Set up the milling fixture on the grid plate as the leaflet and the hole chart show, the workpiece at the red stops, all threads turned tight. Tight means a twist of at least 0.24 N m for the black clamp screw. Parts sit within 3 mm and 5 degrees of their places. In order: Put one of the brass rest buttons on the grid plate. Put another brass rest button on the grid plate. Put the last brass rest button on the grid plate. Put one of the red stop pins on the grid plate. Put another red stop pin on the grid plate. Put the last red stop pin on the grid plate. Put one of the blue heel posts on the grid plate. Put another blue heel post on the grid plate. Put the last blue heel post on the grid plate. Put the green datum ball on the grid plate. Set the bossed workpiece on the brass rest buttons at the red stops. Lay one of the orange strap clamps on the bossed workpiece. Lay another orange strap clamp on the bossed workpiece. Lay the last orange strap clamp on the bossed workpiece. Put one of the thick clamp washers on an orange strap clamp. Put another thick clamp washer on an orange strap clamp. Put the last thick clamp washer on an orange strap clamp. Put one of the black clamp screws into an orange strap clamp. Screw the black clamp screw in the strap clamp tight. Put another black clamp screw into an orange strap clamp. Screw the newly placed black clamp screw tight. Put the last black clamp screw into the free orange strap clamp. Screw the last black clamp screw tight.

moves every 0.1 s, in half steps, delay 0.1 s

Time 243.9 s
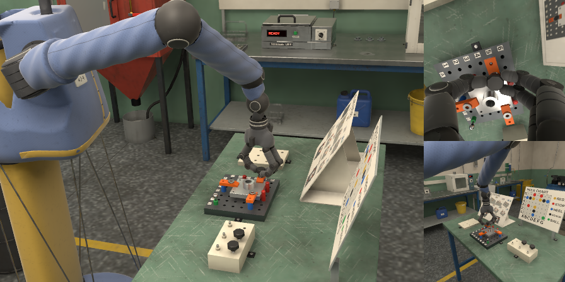C525 R520727649501600500578499438022t500476659i515521659m485520660e464576579

hold
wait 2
R498498502500542500500
R500498502500584500500t500506498i500496498m500496498
R500498502500598500500
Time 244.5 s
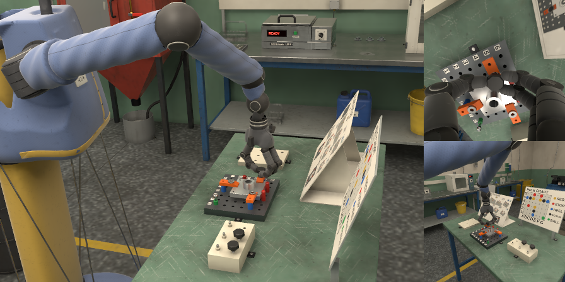C525 R520727650501600500556499417022t500476659i515521659m485520660e464580576

R500498502500598500500
R500498502500598500500e504538485
R500498502500600500500
R500498500500600500500
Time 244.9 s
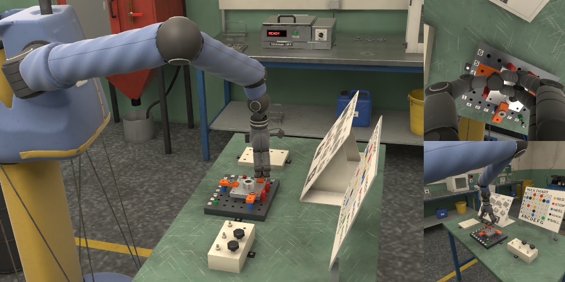C525 R521727650500600499493499400022t500476659i515521659m485520659e464586573

R500498500500600500500e502536488
R502498500500600500500
R500498500500598500500
R500498498500598500500e500534486
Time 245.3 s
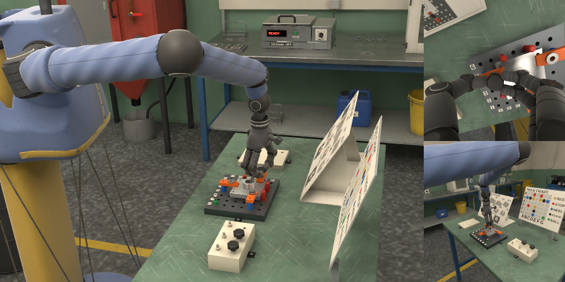C525 R521727650500600500427500432022t500476659i515521659m485520659e464593570

R500498498500598500500
R500498498500600498500
R500498498500600498500e498532488
R497498496500600500500
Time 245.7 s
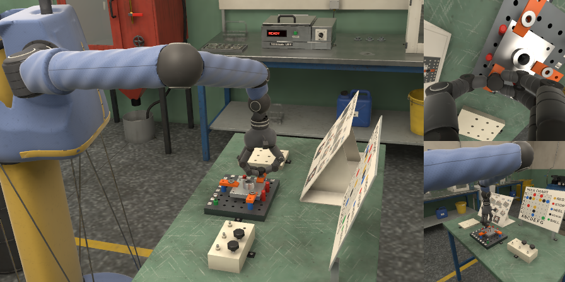C525 R521727649500600500400500501022t500477659i515521659m485521660e464600566

R498498498500598500500
R498498498500596500500e498530490
R498498498502594500500
R498498498500594500500
